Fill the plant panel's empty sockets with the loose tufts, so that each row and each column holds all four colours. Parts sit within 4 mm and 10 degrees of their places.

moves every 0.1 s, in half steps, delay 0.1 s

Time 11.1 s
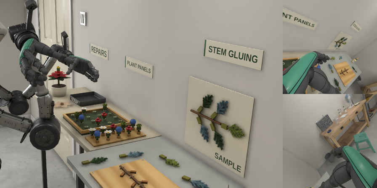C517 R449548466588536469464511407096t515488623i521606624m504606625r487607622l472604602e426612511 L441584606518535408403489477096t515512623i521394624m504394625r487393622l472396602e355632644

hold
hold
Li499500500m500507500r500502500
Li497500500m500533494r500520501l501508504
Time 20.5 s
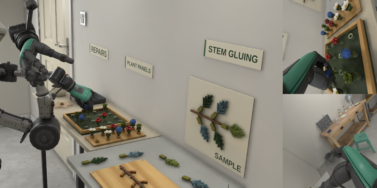C517 R449548467588535469464511407096t515488623i521606624m504606625r487607622l472604602e426612511 L440636645518584551406500533007t515468624i515438625m507455563r490457556l478459551e336602670

hold
L501504498499500497500t501481494i503518494
L501508498500500496500i503519493
L500510500t502481494
L499508502
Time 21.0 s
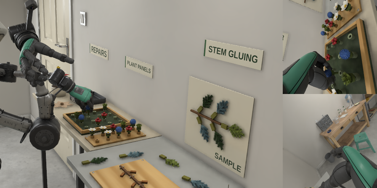C517 R449548467588535469464511407096t515488623i521606624m504606625r487607622l472604602e426612511 L441638645520584551406502533006t515468624i515438625m507455563r490457556l478459551e336602670

L500508500
L500508500
L500508500
L500508500
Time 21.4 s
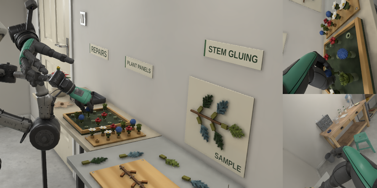C517 R449548467588535469464511407096t515488623i521606624m504606625r487607622l472604602e426612511 L441640645520584551406502533006t515468624i515438625m507455563r490457556l478459551e335603670

L498510499499500497500
L498512499
L498516499
L500516500498500499500
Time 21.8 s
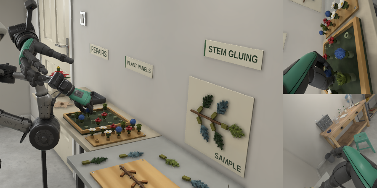C517 R448548466588535469464511407096t515488623i521606624m504606625r487607622l472604602e426612511 L440641645521584551406503533006t514468624i515438625m507455563r490457556l478459551e334603670

L500512500
L499508502500500500500
hold
hold
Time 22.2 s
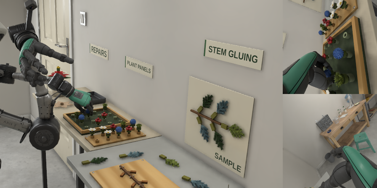C517 R448548466588535469464511407096t515488623i521606624m504606625r487607622l472604602e426612511 L440642645522583551406504533006t513468624i515438625m507455563r490457556l478459551e334604670

L500512500498500499500
L498516499
L498514499t505481494
L500510500
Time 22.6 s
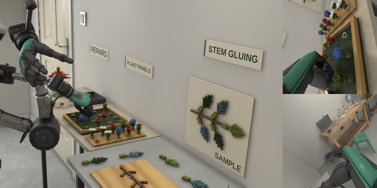C517 R448548466588535469464511407096t515488623i521606624m504606625r487607622l472604602e426612511 L440643645523583550406505533006t513468624i515438625m507455563r490457556l478459551e333604670

L502506501
L502502501500500504500
L502498501502500505500
L502496501
L500498500501500503500
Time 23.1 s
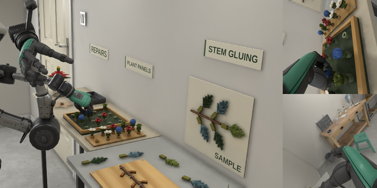C517 R449548467588535469464511407096t515488623i521606624m504606625r487607622l472604602e426612511 L441643645521584551406503533006t514468624i515438625m507455563r490457556l478459551e334604670

L500498500
hold
hold
hold
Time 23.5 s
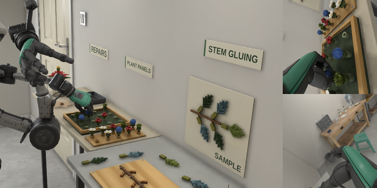C517 R449548467588535469464511407096t515488623i521606624m504606625r487607622l472604602e426612511 L441643645520584551406502533006t515468624i515438625m507455563r490457556l478459551e335604670

hold
L500498500
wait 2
Lt502490497i502510497
L500500500t499500500i500500501
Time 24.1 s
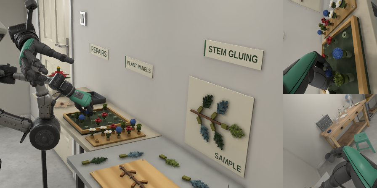C517 R449548467588535469464511407096t515488623i521606624m504606625r487607622l472604602e426612511 L441643645520584551406502533006t515468624i515438625m507455563r490457556l478459551e335604670

Lt500501500i500499500
Lt500501500i500499500
Lt500502500i500498499
L500500500t500502500i500497500
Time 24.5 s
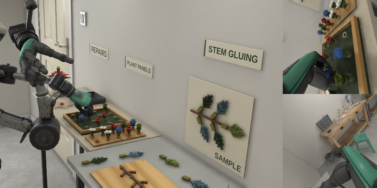C517 R449548466588535469464511407096t515488623i521606624m504606625r487607622l472604602e426612511 L441643645520584551406502533010t515471624i515436626m507455563r490457556l478459551e335604670

L500498500t500509500i500492500m500501504r500501504l500500502
L500496500t500510500i500491500m500501506l500501503
Lt500507500m500500507r500502507l501502506
Lt500503500m500500506
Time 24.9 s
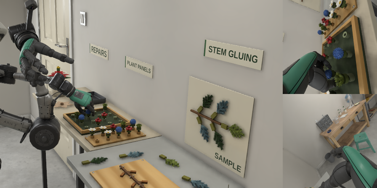C517 R449548467588535469464511407096t515488623i521606624m504606625r487607622l472604602e426612511 L441642645520584551406502533022t515479624i515428625m507456567r490458559l478459553e335604670

Lm500500505r500499503l500500503
Lr500500502l500500502
L500498500m500500502r500500502l500500502
L500486500
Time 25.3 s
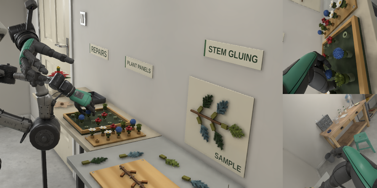C517 R449548467588535469464511407096t515488623i521606624m504606625r487607622l472604602e426612511 L441642645520584551406502533024t515481624i515426625m507456573r490459564l478460558e335604670

L501472498r500501501
L502456492r500501501
L508448479
L525458450500498500500e558506487
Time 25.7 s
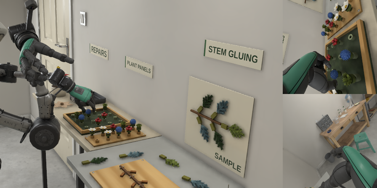C517 R449548467588535469464511407096t515488623i521606624m504606625r487607622l472604602e426612511 L441635644520584551406502533024t515481624i515426625m507456574r490460566l478461559e336603670

L540478419502496501500e589520469
L547490405502494501500e601526454
L548492403502494501500e597522444
L546496402502496501500e594518437
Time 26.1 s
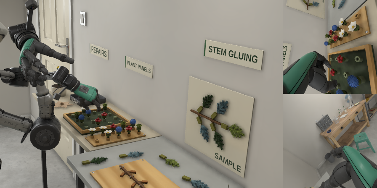C517 R449548467588536469464511408096t515488623i521606624m504606625r487607622l472604602e427612511 L450631627517584552405501530024t515481624i515426625m507456574r490460566l479461559e352606664

L546498402500496500500e588512432
L546502402500496500500e581508427
L547500405503496499500e574502423
L545504406503496499500e567498419
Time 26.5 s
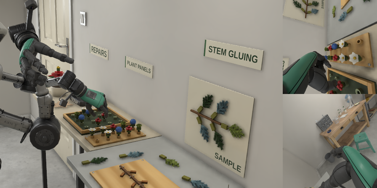C517 R449548467588535469464511407096t515488623i521606624m504606625r487607622l472604602e427612511 L460631606515584553404500527024t515481624i515426625m507456574r490460566l479461559e372609650

L543506410500496500500e558496419
L537514422500496500500e545498428
L529524441
L516536468
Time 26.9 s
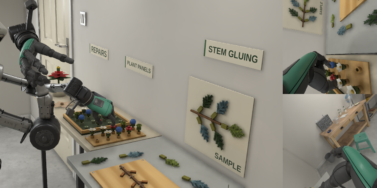C517 R449548466588535469464511408096t515488623i521606624m504606625r487607622l472604602e427612511 L469634588512583554403499524024t515481624i515426625m507456574r490460566l479461559e385608633

L504542491
L499536502
L499524502
L500514500
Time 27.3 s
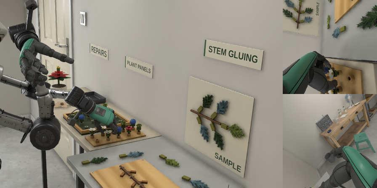C517 R449548467588535469464511407096t515488623i521606624m504606625r487607622l472604602e427612511 L471641586513583554403499524024t515481624i515426625m507456574r490460566l479461559e386611628

L500504500
hold
hold
L497500501t500497500i500502500
L497504501t500495500i500504500
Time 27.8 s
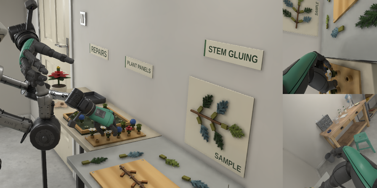C517 R449548467588535469464511407096t515488623i521606624m504606625r487607622l472604602e427612511 L471643586513583554403499524024t515481624i515426625m507456574r490460566l479461559e386612628

Lt500495500i500504500
Lt500495500i500504500
Lt500496500i500504500
Lt500496500i500504500
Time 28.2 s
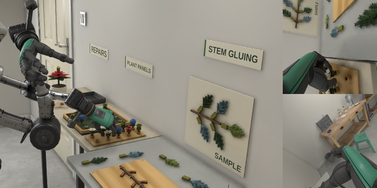C517 R449548467588535469464511407096t515488623i521606624m504606625r487607622l472604602e427612511 L471643586513583554403499524017t515475624i516430625m507456574r490460566l479461559e385612629

Lt500496500i500504500
Lt500496500i500504500
Lt500496500i500505500
Lt500496500i500505500
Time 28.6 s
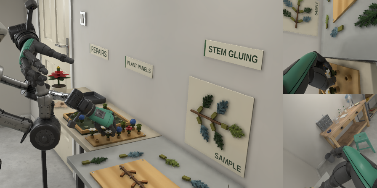C517 R449548467588535469464511407096t515488623i521606624m504606625r487607622l472604602e427612511 L471643586513583554403499524010t515471624i516435625m507456574r490460566l479461559e385612629

Lt500499500i500501500
Lt500493498i501507498m500500499r500500499
L500498500t501486495i502513495m500500497r500500497l500500497
L500488500t501483494i502517494l501500497
